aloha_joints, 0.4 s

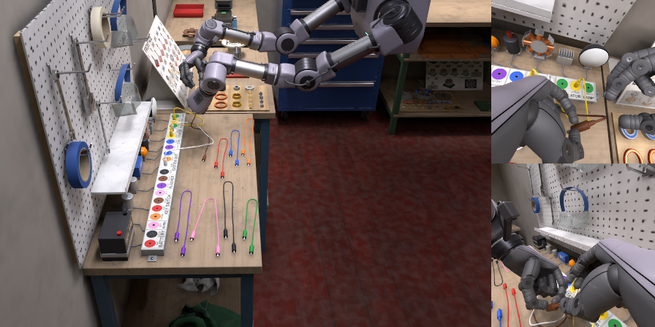R joints 50 -3 58 54 -76 -13, 690 -40 177, -18 68 -71, 87 45 21, 22, tips 15 28 125, 22 65 126, 5 66 125, -11 40 66, -27 38 59. L joints 50 -14 53 20 -80 40, 673 4 118, -29 -72 -63, -86 -9 50, 2, tips 15 -31 109, 21 -52 110, 5 -44 63, -12 -43 56, -28 -40 51. Torso joints 523. Base. Camera 753 1719 1000, -12 -82 -56, -99 14 0
[0.869, -0.237, 0.918, 0.349, -1.399, 0.695, 0.02, 0.015, -0.031, 0.109, 0.021, -0.052, 0.110, 0.005, -0.044, 0.063, -0.012, -0.043, 0.056, -0.028, -0.040, 0.051, 0.865, -0.054, 1.020, 0.940, -1.319, -0.222, 0.23, 0.015, 0.028, 0.125, 0.022, 0.065, 0.126, 0.005, 0.066, 0.125, -0.011, 0.040, 0.066, -0.027, 0.038, 0.059, 0.523, 0.000, 0.000, 0.000]

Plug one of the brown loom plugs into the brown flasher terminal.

[0.869, -0.237, 0.917, 0.349, -1.399, 0.695, 0.00, 0.016, -0.039, 0.106, 0.020, -0.044, 0.105, 0.005, -0.045, 0.063, -0.012, -0.042, 0.056, -0.027, -0.039, 0.051, 0.865, -0.054, 1.020, 0.940, -1.319, -0.222, 0.23, 0.015, 0.029, 0.125, 0.022, 0.065, 0.126, 0.005, 0.065, 0.125, -0.011, 0.040, 0.066, -0.027, 0.038, 0.059, 0.523, 0.000, 0.000, 0.000]
